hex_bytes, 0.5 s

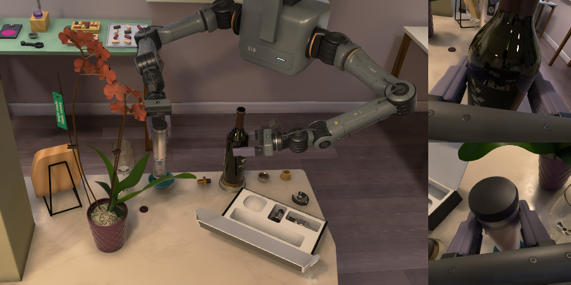R -116 926 1247, 19 47 -86, -98 0 -21, 49. L 146 965 1265, -98 21 7, 7 0 100, 75. Base. Camera 1150, 4 60 80, 100 -7 0

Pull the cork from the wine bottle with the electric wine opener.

7F87FC8068008008009488077FC80B8008008006AC800800800
